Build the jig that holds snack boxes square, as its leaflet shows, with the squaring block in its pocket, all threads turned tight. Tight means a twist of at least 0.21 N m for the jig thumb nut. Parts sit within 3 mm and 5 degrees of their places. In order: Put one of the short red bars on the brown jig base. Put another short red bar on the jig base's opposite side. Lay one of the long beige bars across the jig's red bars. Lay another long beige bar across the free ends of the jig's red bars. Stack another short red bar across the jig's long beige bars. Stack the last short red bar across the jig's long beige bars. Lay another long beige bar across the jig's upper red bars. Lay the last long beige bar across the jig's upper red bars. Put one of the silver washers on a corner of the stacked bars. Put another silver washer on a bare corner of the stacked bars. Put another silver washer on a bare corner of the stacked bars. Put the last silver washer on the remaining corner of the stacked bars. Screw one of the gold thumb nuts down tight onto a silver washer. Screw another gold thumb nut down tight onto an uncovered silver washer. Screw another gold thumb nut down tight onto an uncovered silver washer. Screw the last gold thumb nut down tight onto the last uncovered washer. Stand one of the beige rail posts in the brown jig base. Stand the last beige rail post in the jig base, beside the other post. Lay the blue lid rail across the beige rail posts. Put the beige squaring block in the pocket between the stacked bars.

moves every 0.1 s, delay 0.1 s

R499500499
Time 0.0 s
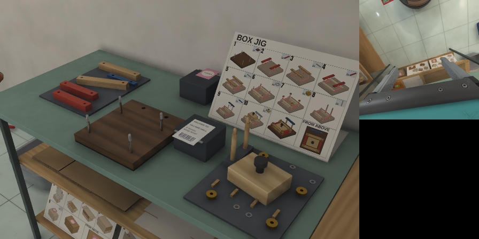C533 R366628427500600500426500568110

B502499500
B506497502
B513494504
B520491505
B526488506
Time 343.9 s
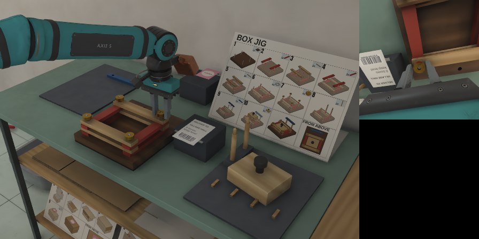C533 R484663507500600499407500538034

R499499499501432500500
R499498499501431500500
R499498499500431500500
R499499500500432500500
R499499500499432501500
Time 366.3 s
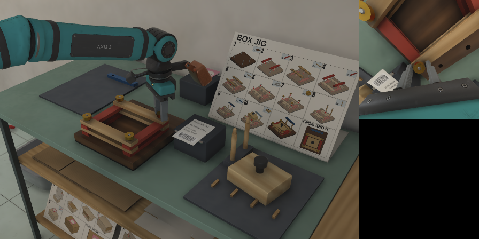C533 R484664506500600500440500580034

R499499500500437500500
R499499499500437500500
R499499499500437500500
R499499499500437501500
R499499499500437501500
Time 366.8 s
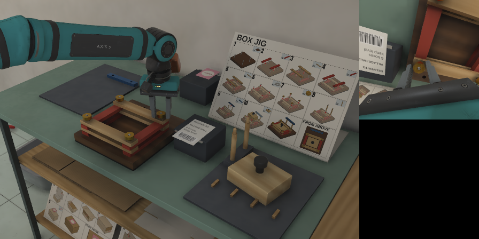C533 R483664506501600499400501496034

R499499500500439501500
R499498500500445500500
R499498500500454500500
R499499499500471500500
R499499500
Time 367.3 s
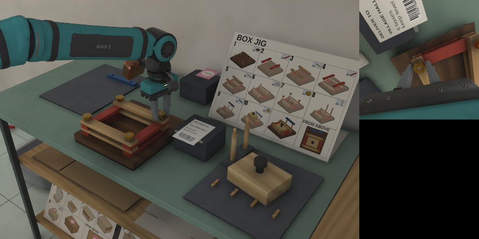C533 R483663506501600500435500424034

R499499500500496500500
hold
hold
R499499499500500500466
hold
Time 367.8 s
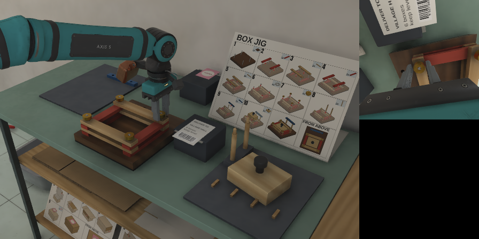C533 R483664507500600500441500419033

hold
hold
R499499500500503500500
R499499500500514500500
R499499500500528500500
R499499500500545500500
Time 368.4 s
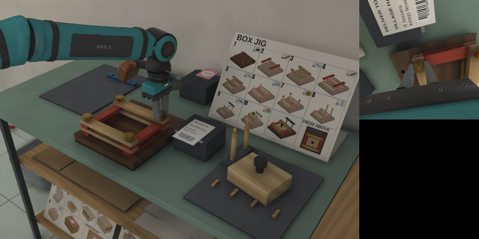C533 R483664506500600500434500425025

R499499500500558500500
R499499500500565500500
R499499500501567500500
R499499499501568500500
R499499499500568500500
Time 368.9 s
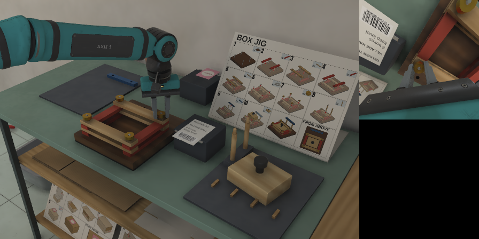C533 R483664506500600500400500505025

R499499499500569499500
R499499500500568499500
R499499500500568499500
R499499500500568500500
R499499500500568500500
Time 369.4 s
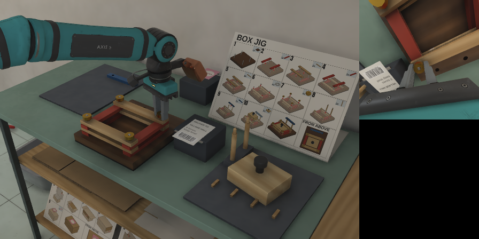C533 R484664506500600500453500588025

R499499500500567500500
R499499500499559500500
R499499500499548500500
R499499500500530500500
hold
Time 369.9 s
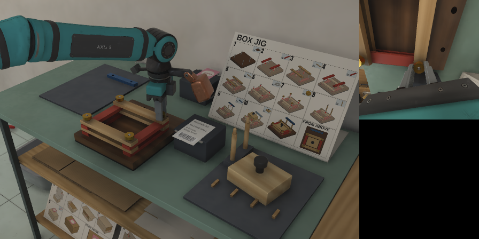C533 R484664506500600500539500592025

hold
hold
hold
R499499500500508500500
R499499500500516500500
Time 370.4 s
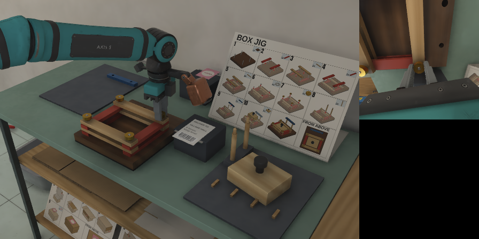C533 R484664506500600500546500589025

R499499500500521500500
R499499500500523500500
R499499500500523500500
R499498500500523500500
R499498500500523500500
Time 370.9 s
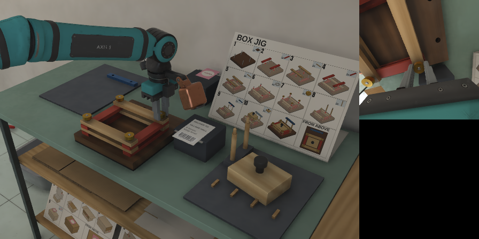C533 R483664506500600500571500571025

R499498500500522500500
R499498500500516500500
hold
R499499499500504500500
hold
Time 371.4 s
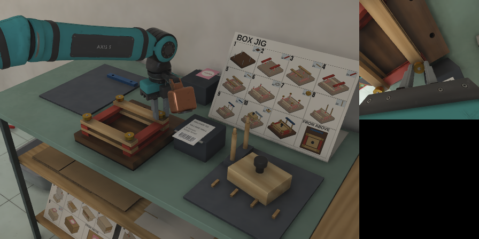C533 R483664507500600500585500553026

hold
hold
hold
R499499499500508500500
R499499499500514500500
R499499500500520500500
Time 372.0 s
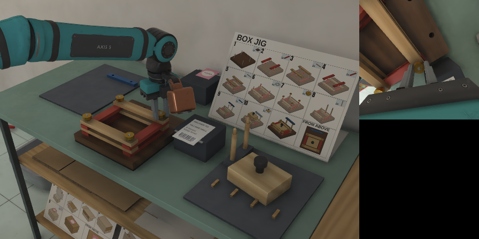C533 R483664506500600500587500549026

R499499500500520500500
R499499500500514500500
hold
hold
hold
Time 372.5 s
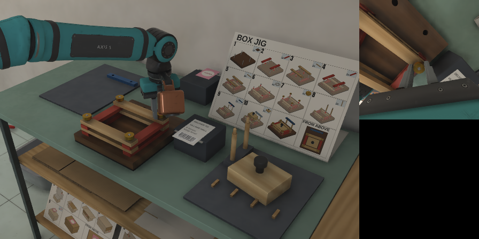C533 R483664506500600500595500530027

R499498499500509500500
R499498499500517500500
R499498500500523500500
R499499500500524500500
R499499500500524500500
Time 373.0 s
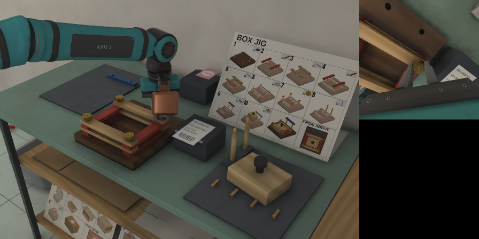C533 R483664506500600500599500511027

R499499499500523500500
R499499499500523500500
R499499499500522500500
R499499500500516500500
hold
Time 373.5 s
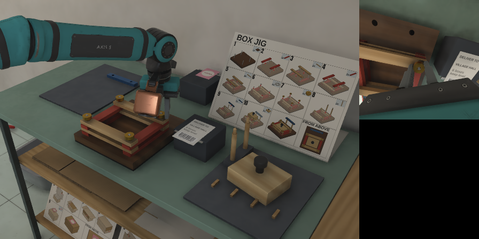C533 R483664506500600500597500477026

hold
hold
hold
R499498500500507500500
R499498500500512500500
R499498499500516500500
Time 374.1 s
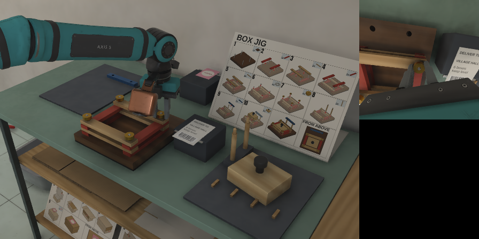C533 R483664507500600500595500469027

R499498499500517500500
R499499499500517500500
R499499500500516500500
R499499500500512500500
hold
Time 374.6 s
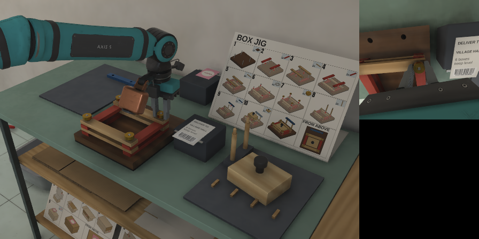C533 R484664507500600500585500448027

hold
hold
hold
R499499499500500500510
R499499499500500500507
hold
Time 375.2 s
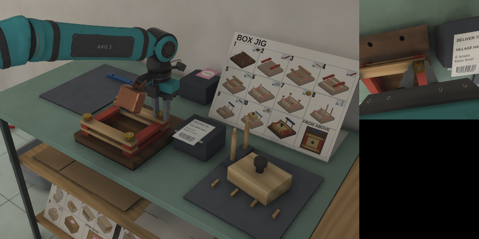C533 R484664506500600500583500445035

hold
R498498500500493500500
R498498500500480500500
R499498500500465500500
R499499499500454500500
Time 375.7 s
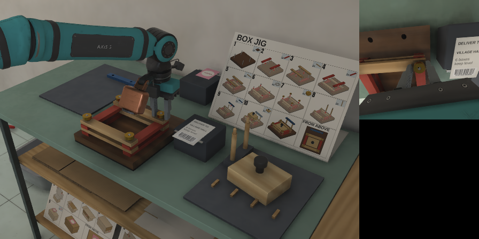C533 R483664507500600500593500463034

R499499499500447499500
R499499499501445499500
R499498500500447500500
R499499500500452500500
R499499500500464500500
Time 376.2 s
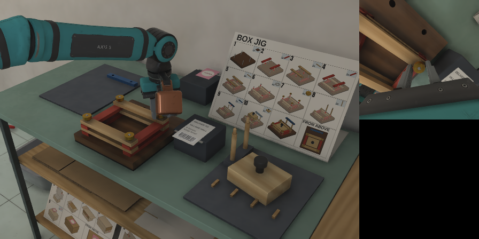C533 R484664506500600500592501540034

R499499499500479499500
R499498499
hold
hold
R499499500500501500466
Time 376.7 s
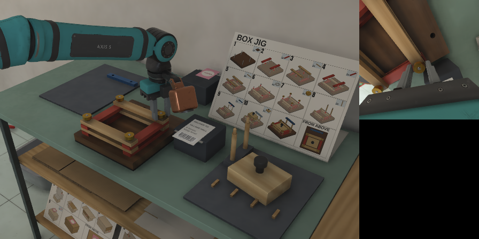C533 R484664506500600500583500556034

hold
hold
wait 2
R499499500501505500500
R499499500501509500500
R499499500500513500500
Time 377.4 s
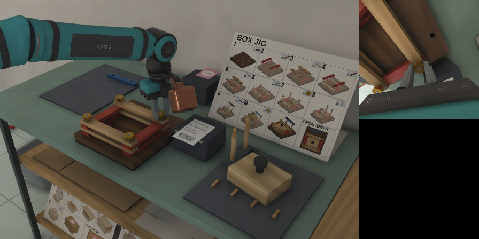C533 R483664506500600500584500554026

R499499499500514500500
R499499499500511500500
hold
hold
hold
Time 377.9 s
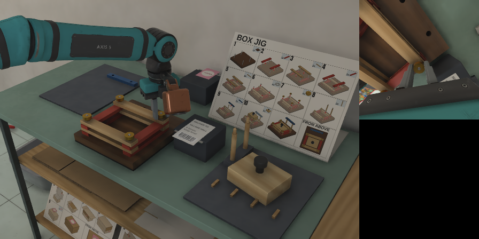C533 R483664506500600500591500541027

hold
hold
R499499500500508500500
R499499500500516500500
R499499500500521500500
R499499500500523500500
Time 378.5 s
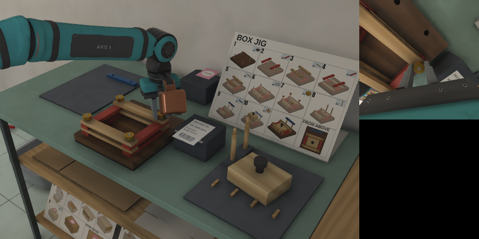C533 R483664506500600500596500528027

R499499499500523500500
R499499499500522500500
R499498499500515500500
hold
hold
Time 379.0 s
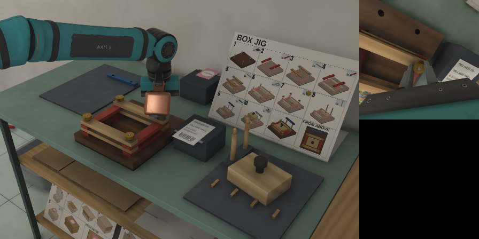C533 R483664506500600500600500501026

hold
hold
R499498500500506500500
R499498500500511500500
R499498500500515500500
R499499500500516500500
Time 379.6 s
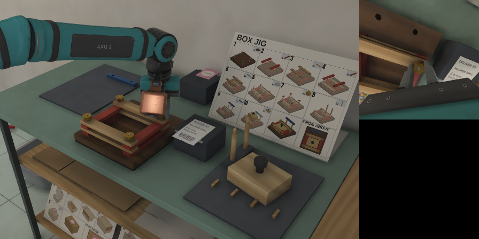C533 R483664506500600500600500493026

R499499499500516500500
R499499499500516500500
R499499499500512500500
R499499500500507500500
hold
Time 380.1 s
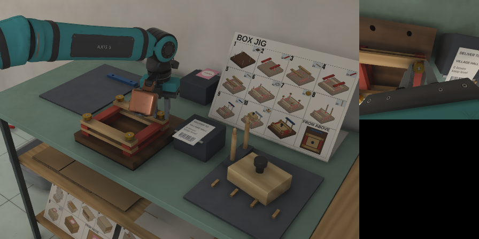C533 R483664506500600500596500472026

hold
hold
R499499500500507500500
R499499500500512500500
R499499499500516500500
R499499499500517500500
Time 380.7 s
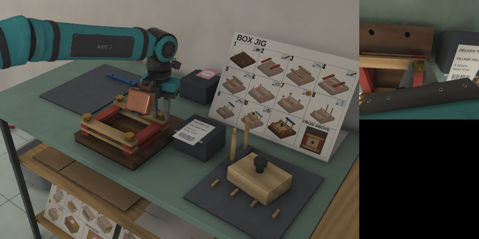C533 R484664507500600500592500462027

R499499499500517500500
R499499500500516500500
R499498500500512500500
hold
hold
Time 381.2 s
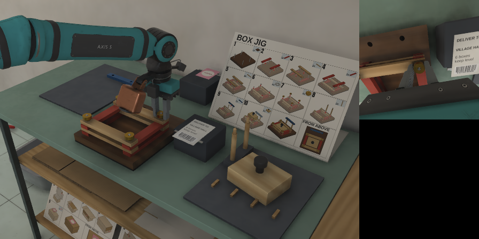C533 R484664507500600500583500444027

hold
hold
R498498499500500499510
R498498499500500499507
hold
R499499500
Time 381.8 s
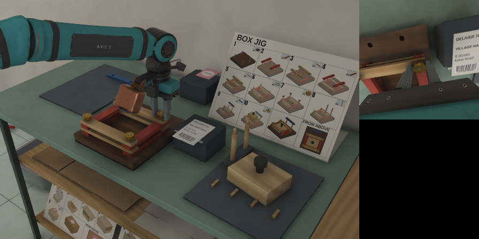C533 R483664506500600500583499444034

R500499500500493500500
R499499500500480500500
R499499499500465500500
R499499499500454500500
R499499499500447500500
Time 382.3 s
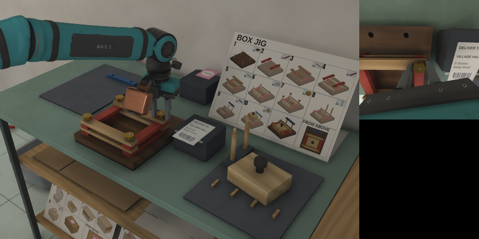C533 R483664506500600500597500475034

R499499500500445500500
R499499500500447500500
R499498500500452500500
R499498499500464500500
R499498499500479500500
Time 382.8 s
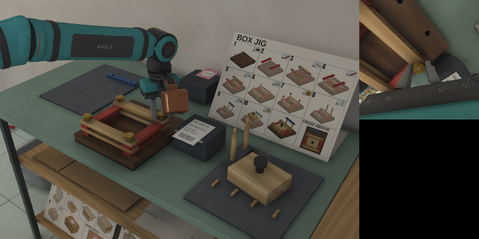C533 R484664507500600500588501548034

hold
hold
hold
R498499500500500499466
hold
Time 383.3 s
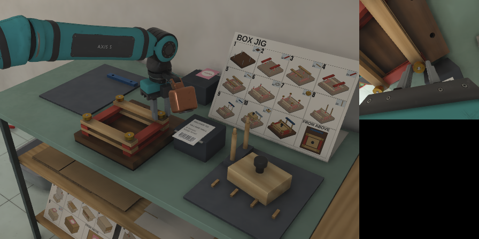C533 R484664506500600500584500555031

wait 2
R499499500500501500500
R499499500500505500500
R499499500501510500500
R499499499501514500500
R499499499500514500500
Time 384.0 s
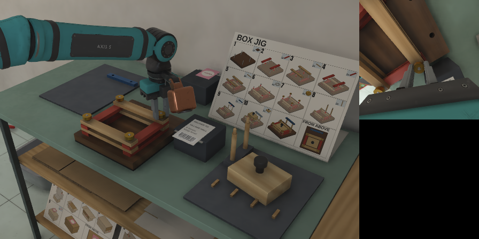C533 R483664507500600500587500550026

R499499499500511500500
hold
hold
hold
hold
